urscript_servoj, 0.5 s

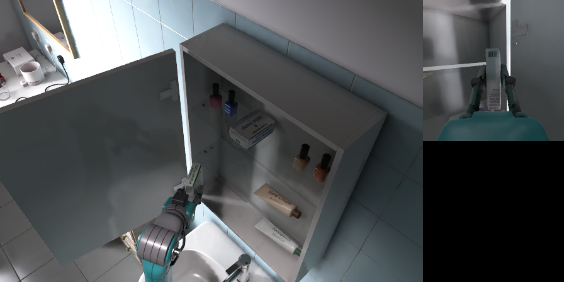R joints 22 63 111 51 -109 -5, 948 -74 1391, 79 47 -39, -51 86 1, 25. Camera 607 -542 2203, 45 51 -73, 74 -67 -1
servoj([0.3772, 1.1024, 1.9396, 0.8841, -1.9097, -0.0787])
rq_move(188)

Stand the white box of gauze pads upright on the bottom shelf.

servoj([0.2807, 0.9241, 2.1391, 0.4359, -1.9383, -0.0370])
rq_move(192)
